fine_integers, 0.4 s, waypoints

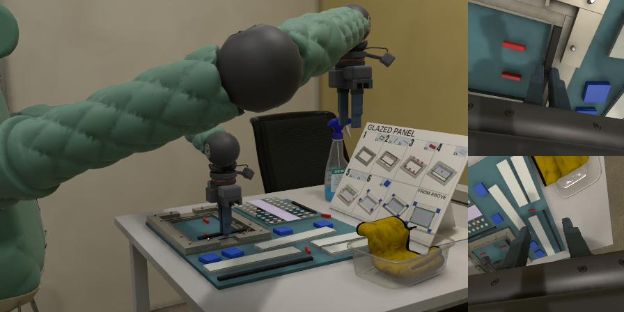R 844 -191 334, 0 0 -100, -3 -100 0, 46. L 619 41 46, 0 0 -100, 14 -99 0, 9. Camera 234 -1225 476, 31 94 -18, 95 -32 -3
84429,-19129,33391,31401,-467,68,4597,61893,4083,4602,-31326,-2268,-77,874

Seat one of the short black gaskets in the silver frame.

84453,-19184,33357,31386,-466,52,4597,61893,4085,3402,-31330,-2221,-74,618
